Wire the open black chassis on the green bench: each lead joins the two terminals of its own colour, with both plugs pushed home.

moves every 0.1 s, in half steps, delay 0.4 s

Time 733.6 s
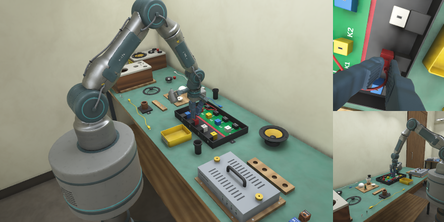C531 R520681538495599509411500454010e480537503

R500530500518500510500
R501530498523500514500
R501528496520500511500
R501528498509500505500
R498532499496500499500
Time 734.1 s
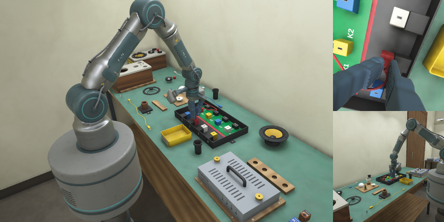C531 R520681538499600503411500454010e479538505

R497534501487500494500
R497536503484500492500
hold
R497536501502500501500
hold
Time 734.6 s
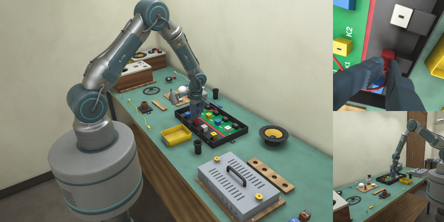C531 R520682538493599514411500454010e482538501

hold
hold
R498540499505500504500
R498544499508500507500
R497546501499500502500
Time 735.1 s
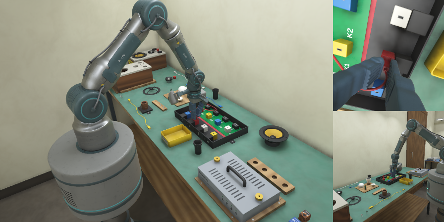C531 R520682538496599509411501454010e481538503

R497544501489500496500
R497534501492500497500
R497520501502498501500
R498508499
R498498499
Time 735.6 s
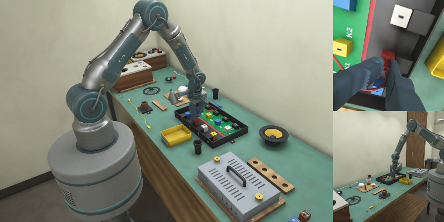C531 R520682538495599511411500454010e481539503

R498494499
R498494499502500501500
hold
hold
R498494499500500500511
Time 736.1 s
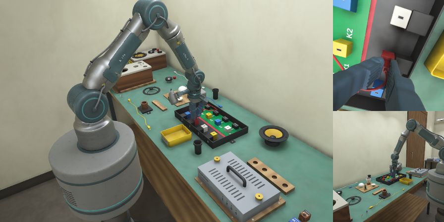C531 R520682538496600508411500454010e480538503

R498494499500500500513
R501480492
R504462482501500498503
R507442473
R508426469500500500500
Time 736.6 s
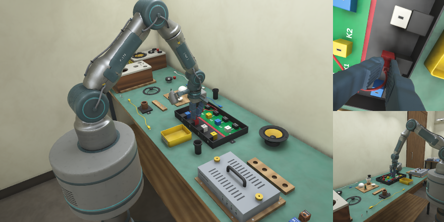C531 R520682538495599509411500454010e480538503

R511412468
R508406469500500500504
R484414480498500499500
R454432491494500500500
R426462507482500496500
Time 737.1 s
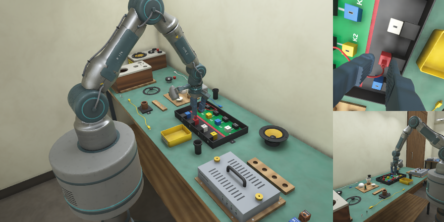C531 R522672533496599509411500454026e476530497

R409488514469500492504
R401506520459498491500
R399510517455498489503
R400516515449498487500
R399516513446500484503
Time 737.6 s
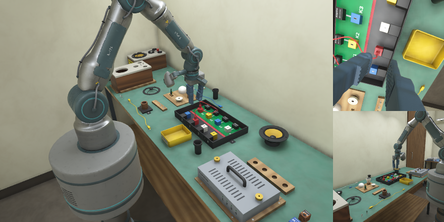C531 R515653529497600504411499454030e463518491

R401520514444500484500
R401524514444498484503
R401532514444498486500
R401536514446500486500
R407544513451500488500
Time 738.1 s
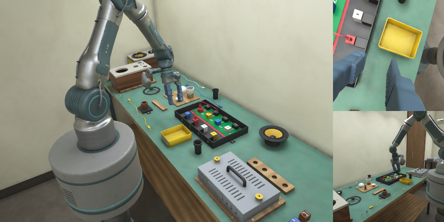C531 R490656533509593464412490454040e451521509

R416548512459500491500
R432552509474500496500
R451548507486500498503
R470538503
R481526500
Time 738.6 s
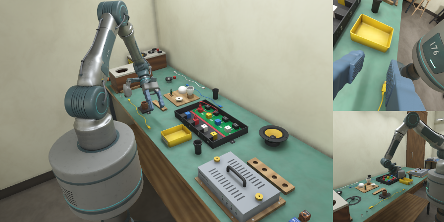C531 R465664538522563425410483460043e438542538

R492514499
hold
hold
hold
hold
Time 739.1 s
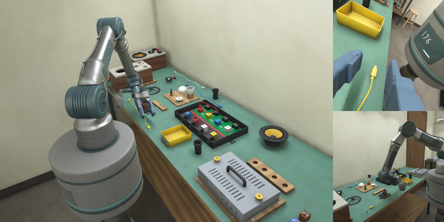C531 R453676540524551417410481462046e430558549

hold
hold
hold
R502498494
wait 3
R508512490500500500490
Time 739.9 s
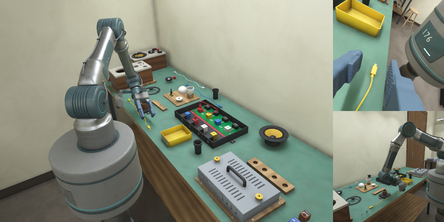C531 R453676540524552418410481462046e430558549

R515526482500500500479
R519540475
R519544475502498501495
R513542481
R506534487
